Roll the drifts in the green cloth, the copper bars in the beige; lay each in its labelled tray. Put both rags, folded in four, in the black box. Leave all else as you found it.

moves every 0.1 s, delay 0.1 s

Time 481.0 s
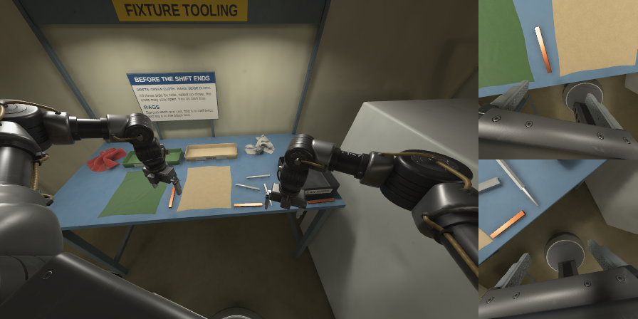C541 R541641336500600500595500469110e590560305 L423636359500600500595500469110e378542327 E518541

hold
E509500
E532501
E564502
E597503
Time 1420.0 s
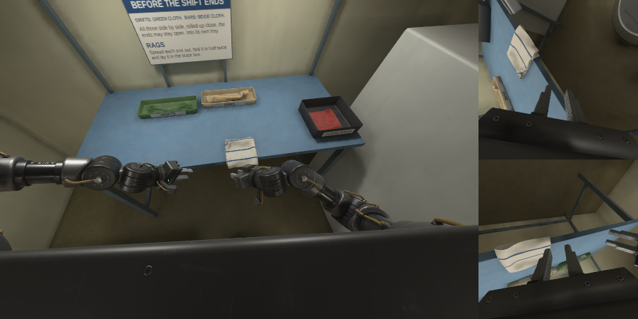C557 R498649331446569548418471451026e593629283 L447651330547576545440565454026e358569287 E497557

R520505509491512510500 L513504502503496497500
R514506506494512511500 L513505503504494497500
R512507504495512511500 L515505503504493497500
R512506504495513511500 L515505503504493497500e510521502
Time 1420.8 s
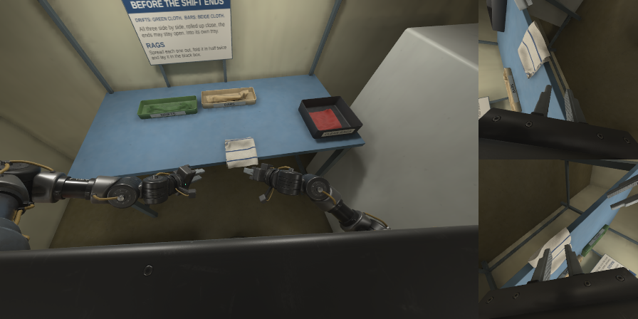C557 R510654336443561555423437489026e602633261 L460655333545565561455576452026e366588288 E497557

R513507504495512511500 L514505503505493497500
R513507505495513511500 L515505503505493497500
R513507505495513511500 L515505504504493496500
R513507505495513512500 L514505503504493496500
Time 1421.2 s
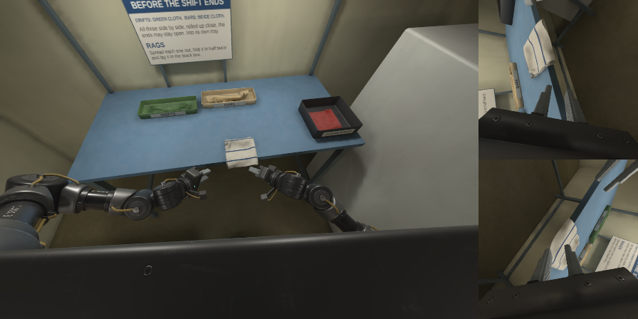C557 R516657338444556561434425508026e602635252 L466657334541559570464581453026e373600286 E497557

R513507504495513512500 L514505503505492497500
R512507505495512511510 L515506503505492497509
R509509506498511511500 L515508504505492496500
R506511508500511511520 L515510505506492496515
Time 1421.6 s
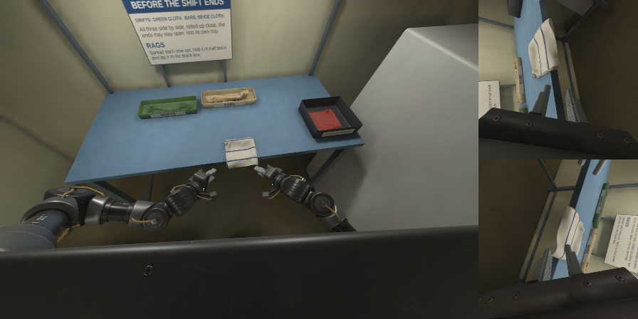C557 R521660340446550567451416523026e600636244 L472660336536552578474585455035e383614282 E497557

R504512508501511511500 L515512506507492496500
R503511508502511510514 L515512506507491496510e535527492
R504512508502511510500 L515512505506491496500
R505512508502511510510 L516512505506491496510
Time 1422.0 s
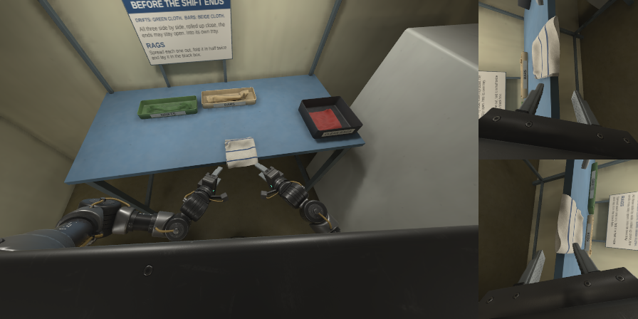C557 R522665344451541577469409528055e593639237 L479665338528543586484590460055e398625278 E497557

R505512508502511511500 L516511505506492496500e535523483
R504512507501511510500 L514510505506492497500e532521479
R502507504501507506500 L508507502504495498500e521513485
L503503501
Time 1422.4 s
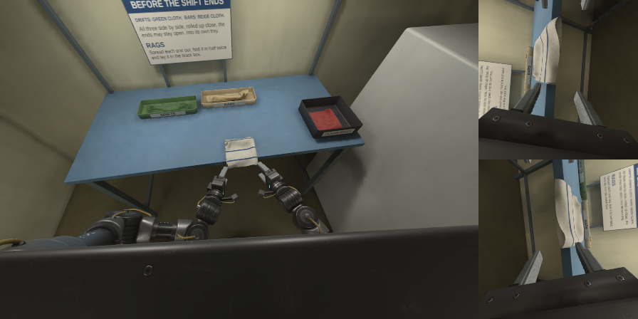C557 R524669347457533584485406529065e585640233 L484669340521534592492594466065e410633272 E497557

R500501500
hold
hold
hold
R496500507498500500503 L501500507499500500503
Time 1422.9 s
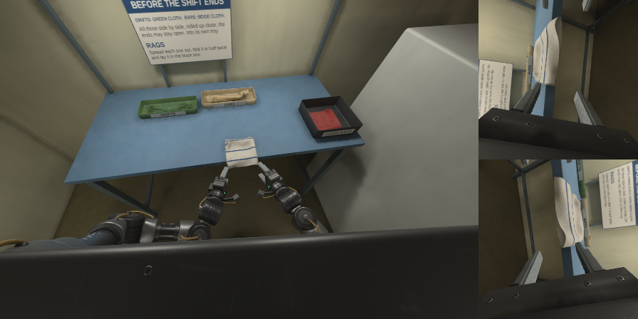C557 R524669347457533584485406529065e585640233 L484669340521534592492594467065e410633271 E497557

R493500513497500499505 L502500514497499501505
R491500516497500498500 L503500518496499501500
R491500516497501498503 L503501518496500501503
R491499516497501498500 L502500518497500501500
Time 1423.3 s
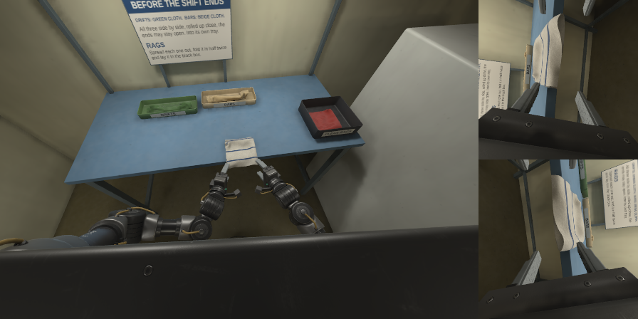C557 R521669352458537583484407533073e581642239 L485669346520538590492592463073e411631276 E497557

R491499515497500498503 L502500517497500501503
R492499515497500499500 L503500516496500500500
R491500515496500499503 L503500518496499500503
R491500515496500498500 L503500517496500501500
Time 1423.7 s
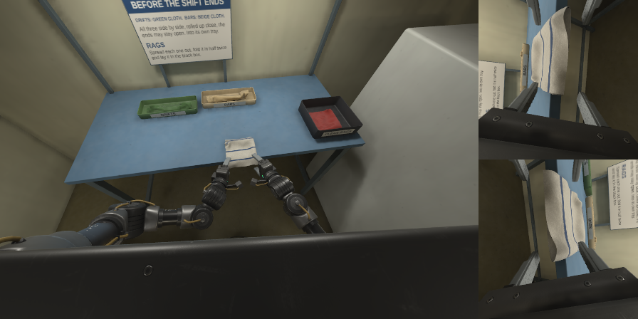C557 R518669359459541581482409537079e577642247 L486669353519543588491590458079e412629281 E497557

R491499515497500498503 L502500517497500501503
R492499515497501498500 L502500517497500501500e501493513
R492500514497501499496 L503500516497500501496
R495498509 L502498510498500500500
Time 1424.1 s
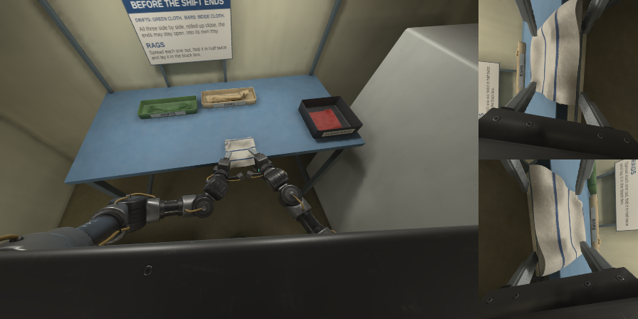C557 R514668365461546580480411542082e573642255 L487668361518547586490588454082e412626286 E497557

R499498502499500500496 L501497502499500500492
R501497498 L500496498
R502497498 L500496498
R502498498 L499498498
